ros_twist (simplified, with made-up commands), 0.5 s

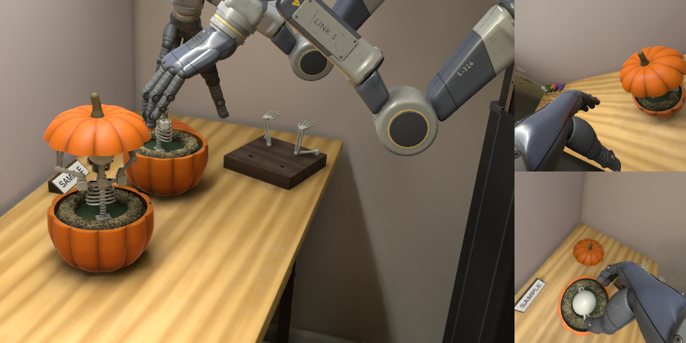R 522 -403 277, 35 6 -93, -53 -81 -25, 66, tips 15 6 124, 24 87 125, 6 87 125, -10 40 66, -21 39 59. L 591 24 340, 0 0 -100, -100 0 0, 96, tips 15 12 123, 21 -106 124, 4 -106 125, -13 -107 122, -28 -104 102. Base. Camera 856 1024 737, -33 -84 -43, -94 33 6

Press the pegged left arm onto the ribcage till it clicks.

right_twist: {linear: {x: 0.000, y: 0.000, z: 0.000}, angular: {x: 0.00, y: 0.00, z: 0.00}}
right_gripper: {position: 0.042}
right_thumb: {thumb_x: 0.104, thumb_y: 0.173, thumb_z: -0.084}
right_index: {index_x: 0.005, index_y: 0.100, index_z: -0.044}
right_middle: {middle_x: -0.002, middle_y: 0.120, middle_z: -0.035}
right_ring: {ring_x: -0.016, ring_y: 0.177, ring_z: 0.090}
right_little: {little_x: -0.034, little_y: 0.108, little_z: 0.089}
left_twist: {linear: {x: 0.000, y: 0.000, z: 0.000}, angular: {x: 0.00, y: 0.00, z: 0.00}}
left_gripper: {position: 0.096}
left_thumb: {thumb_x: 0.000, thumb_y: 0.000, thumb_z: 0.000}
left_index: {index_x: 0.000, index_y: 0.000, index_z: 0.000}
left_middle: {middle_x: 0.000, middle_y: 0.000, middle_z: 0.000}
left_ring: {ring_x: 0.000, ring_y: 0.000, ring_z: 0.000}
left_little: {little_x: 0.000, little_y: 0.000, little_z: 0.000}
cmd_vel: {linear: {x: 0.000, y: 0.000}, angular: {z: 0.000}}
